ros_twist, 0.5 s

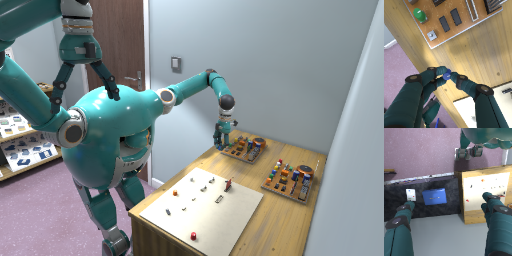R 330 -290 448, 0 0 -100, 0 100 0, 126, tips 0 -75 146, 12 74 147, -12 74 147. L 356 355 79, -3 2 -100, 90 -44 -4, 5, tips 0 12 144, 12 -10 146, -12 -10 146. Base. Camera 850 -575 624, -54 74 -40, 79 61 5

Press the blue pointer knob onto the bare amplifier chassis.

right_twist: {linear: {x: 0.000, y: 0.000, z: 0.000}, angular: {x: 0.00, y: 0.00, z: 0.00}}
right_gripper: {position: 0.126}
right_thumb: {thumb_x: 0.000, thumb_y: 0.000, thumb_z: 0.000}
right_index: {index_x: 0.000, index_y: 0.000, index_z: 0.000}
right_middle: {middle_x: 0.000, middle_y: 0.000, middle_z: 0.000}
left_twist: {linear: {x: -0.014, y: 0.245, z: 0.000}, angular: {x: 0.00, y: 0.03, z: 0.01}}
left_gripper: {position: 0.000}
left_thumb: {thumb_x: 0.000, thumb_y: 0.000, thumb_z: 0.000}
left_index: {index_x: 0.000, index_y: 0.000, index_z: 0.000}
left_middle: {middle_x: 0.000, middle_y: 0.000, middle_z: 0.000}
cmd_vel: {linear: {x: 0.000, y: 0.000}, angular: {z: 0.000}}
